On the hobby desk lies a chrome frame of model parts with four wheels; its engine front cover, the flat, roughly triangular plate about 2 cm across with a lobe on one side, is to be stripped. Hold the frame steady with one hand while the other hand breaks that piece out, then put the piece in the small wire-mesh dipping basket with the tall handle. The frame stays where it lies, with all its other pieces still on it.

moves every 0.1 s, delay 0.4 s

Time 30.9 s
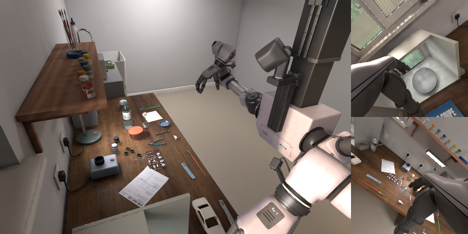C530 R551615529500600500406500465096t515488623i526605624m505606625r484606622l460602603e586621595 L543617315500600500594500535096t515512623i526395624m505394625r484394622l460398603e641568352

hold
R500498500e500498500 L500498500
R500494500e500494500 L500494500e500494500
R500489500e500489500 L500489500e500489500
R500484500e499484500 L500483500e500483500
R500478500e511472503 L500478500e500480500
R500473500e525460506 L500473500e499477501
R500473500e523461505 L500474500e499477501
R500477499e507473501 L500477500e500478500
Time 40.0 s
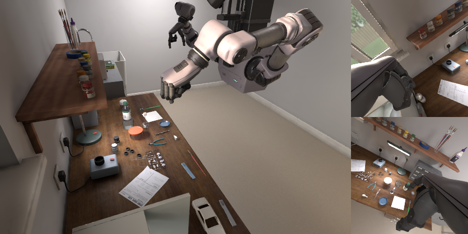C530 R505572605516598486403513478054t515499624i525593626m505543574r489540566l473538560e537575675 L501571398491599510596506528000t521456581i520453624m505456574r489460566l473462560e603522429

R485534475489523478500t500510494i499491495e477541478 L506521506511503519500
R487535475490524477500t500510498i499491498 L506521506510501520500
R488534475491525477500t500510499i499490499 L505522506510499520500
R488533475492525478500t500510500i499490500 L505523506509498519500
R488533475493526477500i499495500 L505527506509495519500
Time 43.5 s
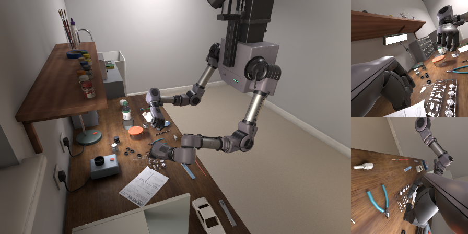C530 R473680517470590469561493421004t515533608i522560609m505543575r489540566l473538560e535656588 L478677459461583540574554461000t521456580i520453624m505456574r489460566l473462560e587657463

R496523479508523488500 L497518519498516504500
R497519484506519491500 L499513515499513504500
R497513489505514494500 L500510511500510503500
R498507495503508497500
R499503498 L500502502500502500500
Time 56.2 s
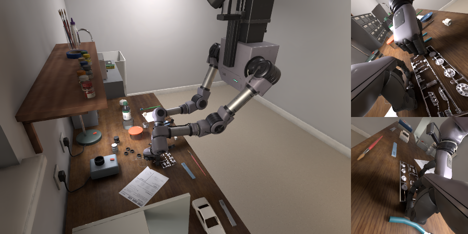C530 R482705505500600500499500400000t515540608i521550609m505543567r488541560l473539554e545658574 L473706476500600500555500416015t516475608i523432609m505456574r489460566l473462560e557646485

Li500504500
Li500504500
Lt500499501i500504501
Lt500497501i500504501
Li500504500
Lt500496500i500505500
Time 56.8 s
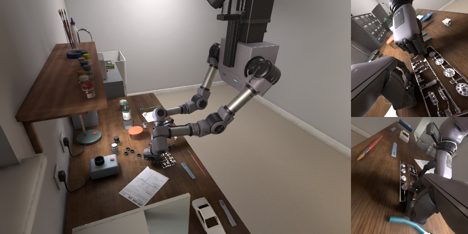C530 R482705505500600500499500400000t515540608i521550610m505543567r488541560l473539554e545658574 L474706476500600500555500416008t516470608i522438609m505456574r489460566l473462560e557646485

Lt500499499i500502499
Lt500497498i500504497m500500497r500500498l500500498
Lr500500497
Lt501495499i500505498m500500497r500500497l500500497
Lm500500497r500500497
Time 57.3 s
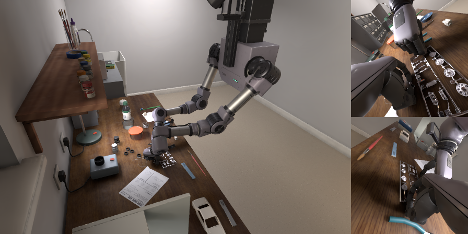C530 R482705505500600500499500400000t515540608i521550610m505543567r488541560l473539554e545658574 L474705476500600500555500417004t516469609i522442610m505456574r489460566l473462560e557646485

hold
L500499500m500500497r500500497l500500498
L500497500
L500494500m500500497r500499497l500500498
L500492500
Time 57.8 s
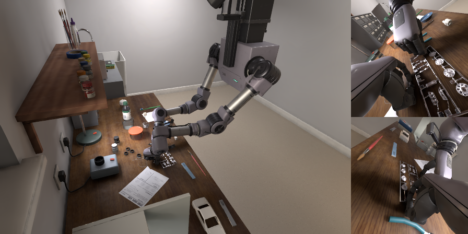C530 R482705505500600500499500400000t515540608i521550610m505543567r488541560l473539554e545658574 L474706476500600500555500416004t515469608i522442610m505456569r489460562l473462556e557646485

L500490501
L500488501t501495498m500499498r500499499l500499499
L500486500
L500486500
L500491500r500499500l500499499
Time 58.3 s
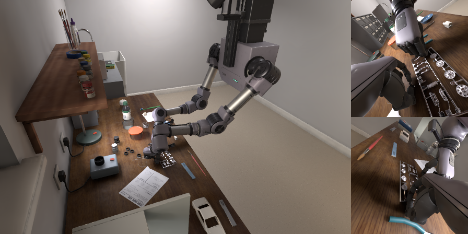C530 R482705505500600500499500400000t515540608i521550610m505543567r488541560l473539554e545658574 L474702476500600500555500416004t515469609i522442610m505456566r488459558l473462554e557646486

L500496500
hold
hold
R500499500 L502492495
R499498500 L505482489
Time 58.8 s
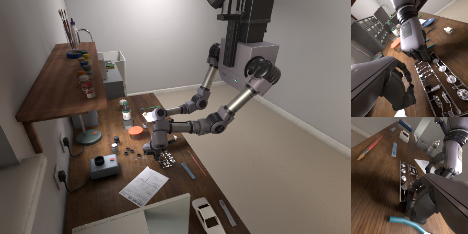C530 R482705505500600500499500400000t515540608i521550610m505543567r488541560l473539554e545658574 L474697476500600500555500416005t515469609i522442610m505455564r488458557l473461552e557646487

R497497498500501500500 L507473482
R495496497500502500500 L508469479501499500500
R491497496500503500500 L511468482505495505500
R488498495500504500500 L514471489510491511500
R486500494500505500500 L518474494514488514500
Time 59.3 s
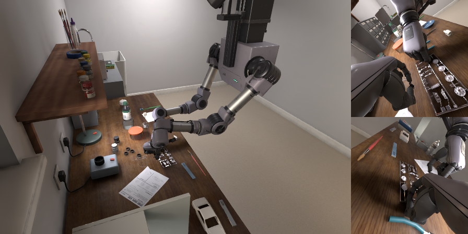C530 R482705505500600500498500400000t515540608i521550610m505543567r488541560l473539554e544658574 L475692474500600500555500417005t515469609i522442610m505455564r488457557l472461552e558646485

R486500493500505500500 L518474495516487515500
R487501494500505500500 L517474495516487516500
R489502495500504501500 L517475496516487517500
R493504497 L517476497516487517500
R495504498500501500500 L518475497516487517500
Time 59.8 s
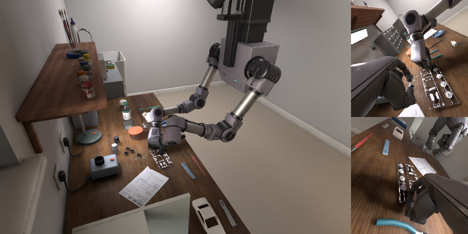C530 R476704502500600500492500400000t515540608i521550610m505543567r488541560l473539554e541656572 L481677467484598513564520426005t515469609i522442610m505455564r488457557l472461552e568653478

R498503499500501500500 L517474497516487516500
R499502500 L516476497516487516500
L515478497515488515500
L514482497513489513500
L510486498510491511500
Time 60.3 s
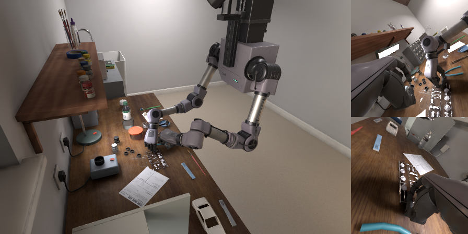C530 R472705500500600500487500401000t515540608i521550610m505543567r488541560l473539554e536653571 L489661466450581531567559454005t515469609i522442610m505455564r488457557l472461552e600661466

L507490499507493508500
L504494499504496505500
L501498500
hold
hold
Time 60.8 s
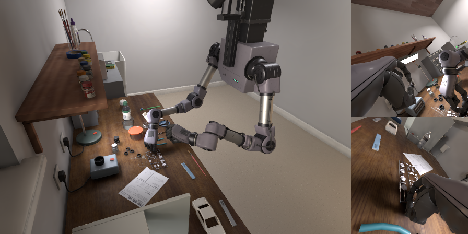C530 R472705500500600500487500401000t515540608i521550610m505543567r488541560l473539554e536653571 L494652465430563535559578477005t515469609i522442610m505455564r488457557l472461552e615661463

Rt501502499i500497497
Rt500501500i500499499
Rt500499500i500501500
R501501500
Rt500498500i500501500
Rt500498500i500501500
Rt500496500i500504500
Rt501492501i501509500m500500502r500500502l500500501
Rt501491500i501510500m500500504r500499504l500499503
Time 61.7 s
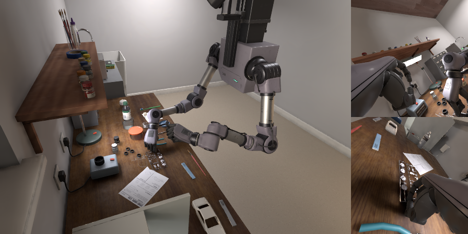C530 R472706500500600500487500401000t515539608i521551609m505543567r488541560l473539554e537653571 L495651465428560534557580480005t515469609i522442610m505455564r488457557l472461552e618661463

Rt500493500m500500505r500499505l500499504
Rm500500504
Rt500500501m500500503r500500502l500500502
Rt500502500
Rt500502500r500500501
hold
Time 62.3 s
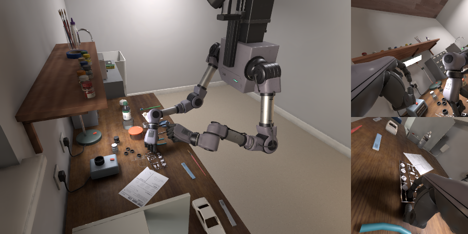C530 R472706500500600500487500401008t516529608i522562609m505543571r489540564l473538557e537653571 L495651465428560534557580480005t515469609i522442610m505455564r488457557l472461552e618661463

hold
R500496500
R500490500
R500476500
R500463501499500500500
R501455507497500501500
R504456517493501502500
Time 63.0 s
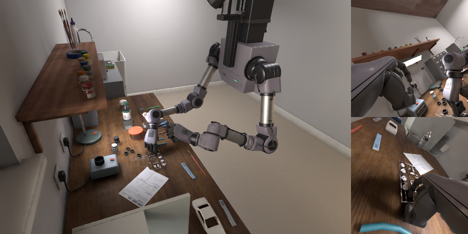C530 R472705500500600500487500401007t516530608i522562609m505543574r489540566l473538559e537653571 L495651465428560534557580480005t515469609i522442610m505455564r488457557l472461552e618661463

R508459532487502504500
R513461545481502507500
R515461553478502508500
R515462553478502508500
R514462552478503508500
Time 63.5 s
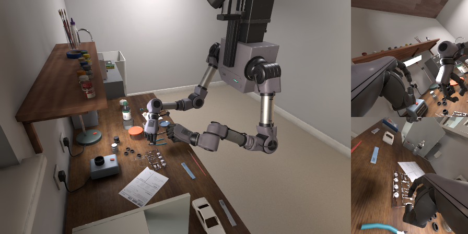C530 R473685505497600493486492401007t516530608i522563609m505543574r489540566l473538559e541657577 L495651465428560534557580480005t515469609i522442610m505455564r488457557l472461552e618661463

R515461553477503508500
R515462553477502508500
R514463551477502508500
R512466547479503507500
R510472540482503506500
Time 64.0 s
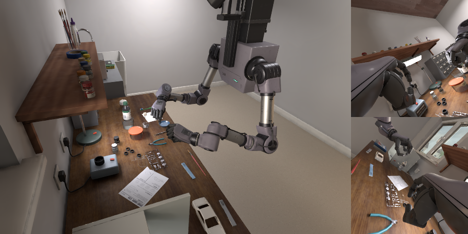C530 R479666527483590461485458410007t516530608i522563609m505543574r489540566l473538559e550662606 L495651465428560535557580480005t515469609i522442610m505455564r488457557l472461552e618660463

R507478531485502505500 Lt502495497i500504498
R504484523489502504500
R501492513494502502500
hold
R499500501
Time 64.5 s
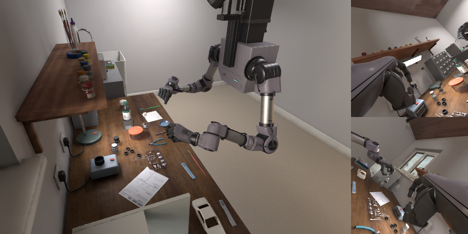C530 R486647550470567432490427432007t516530608i522563609m505543574r489540566l473538559e563652642 L495651465428560535557580480005t515469609i522442610m505455564r488457557l472461552e618660463

hold
hold
B500496500
B500488500
B500478500
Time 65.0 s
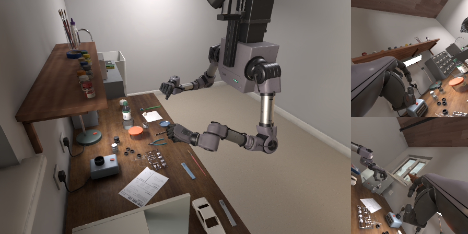C530 R487642556467559426492420440007t516530608i522563609m505543574r489540566l473538559e567648650 L495651465428560534557580480005t516469608i522442610m505455564r488457557l472461552e618661463

B500468500
B500459500
B500451501
B500445501
B500438500
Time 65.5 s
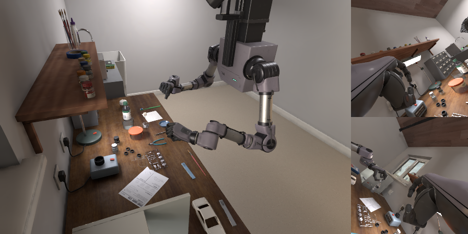C530 R486642560467559426491420440007t516530608i522563609m505543574r489540566l473538559e565648654 L493651469428560534557580480005t516469608i522442610m505455564r488457557l472461552e617661467

B500434500
B500430500
B500428501
B500426501
B500426501
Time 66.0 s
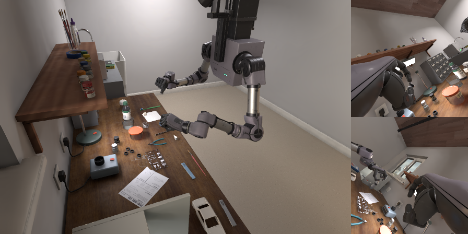C530 R477642584467559426492420440007t516530608i522563609m505543574r489540566l473538559e556648678 L484651493428560534557580480005t516469608i522442610m505455564r488457557l472461552e608661491

B500426500
B499431500
B499434500
B500439501
B500444501
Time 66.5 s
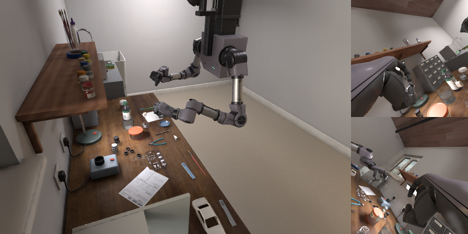C530 R464642619467559426492420440007t516530608i522563609m505543574r489540566l473538559e543648713 L472651527428560534557580481005t516469608i522442610m505455564r488457557l472461552e595661526

B500452500
B500460500
B500469500
B500478500
B500488500
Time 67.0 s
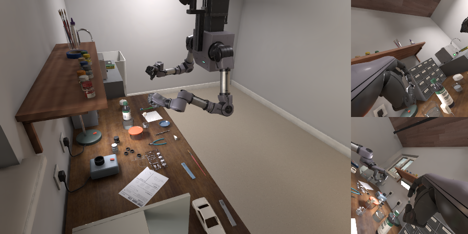C530 R452642650467559426492420440007t516530608i522563609m505543574r489540566l473538559e532648743 L460651559428560534557580481005t516469608i522442610m505455564r488457557l472461552e584661557

hold
hold
hold
hold
hold
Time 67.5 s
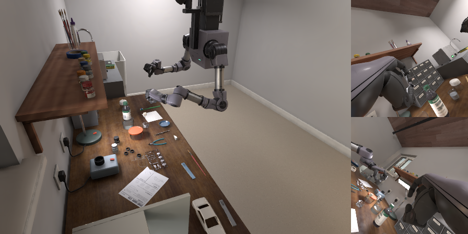C530 R447642664467559426492421440007t516530608i522563609m505543574r489540566l473538559e527648757 L455651573428560534557580481005t516469608i522442610m505455564r488457557l472461552e579661571

hold
L499505498502500496500
L498511496504499491500
L497517494506498486500
L497520493508497484500
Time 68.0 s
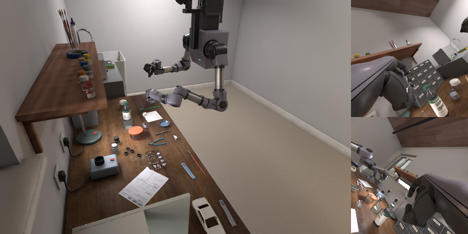C530 R447642663467559426492420440007t516530608i522563609m505543574r489540566l473538559e527648757 L455651572428560534557580481005t516469608i522442610m505455564r488457557l472461552e579661571

L497523491509495481500
L497524490510494480500
L497524490510492480500
L498523491510491480500
L498522492510491481500
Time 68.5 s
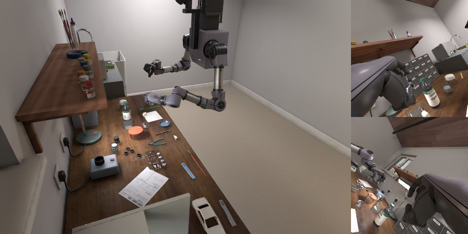C530 R447642663467559426492420440007t516530608i522563609m505543574r489540566l473538559e527648757 L455659570440570539573568490005t516469608i522442610m505455564r488457557l472461552e574661573

L498522492510490481500
L498521492510489482500
L499520492510488482500
L499520492509487482500
L499519492508487483500
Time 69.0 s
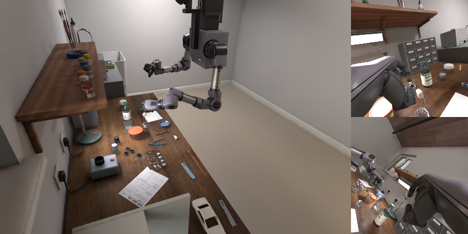C530 R447642663467559426492420440007t516530608i522563609m505543574r489540566l473538559e527648757 L454670566458579545590542510005t516469608i522442610m505455564r488457557l472461552e568662576

L499518494508487485500
L500514495506489487500
L501512496504491489500
L500508497503493492500
L500505498
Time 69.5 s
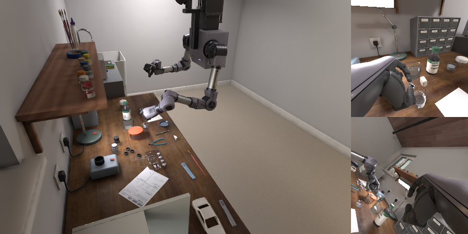C530 R447642663467559426492420440007t516530608i522563609m505543574r489540566l473538559e527648757 L454682561475581553593505536005t516469608i522442610m505455564r488457557l472461552e560663581

hold
hold
hold
L498506505
L495513511
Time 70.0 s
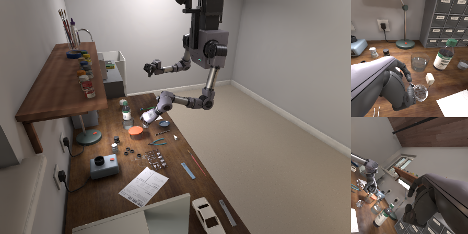C530 R447642663467559426492420440007t516530608i522563609m505543574r489540566l473538559e527648757 L454686560479581555587490548005t516469608i522442610m505455564r488457557l472461552e556662582

L494520515
L494521514
L495521511
L496519508
L498514505
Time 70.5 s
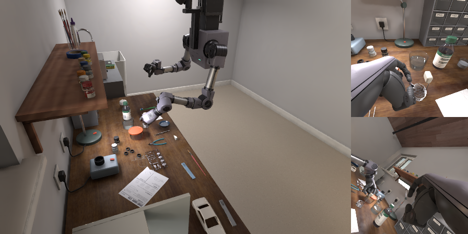C530 R447642663467559426492420440007t516530608i522563609m505543574r489540566l473538559e527648757 L453689562479581555588490547005t516469608i522442610m505455564r488457557l472461552e556663585

L499510503
hold
hold
hold
L500500500
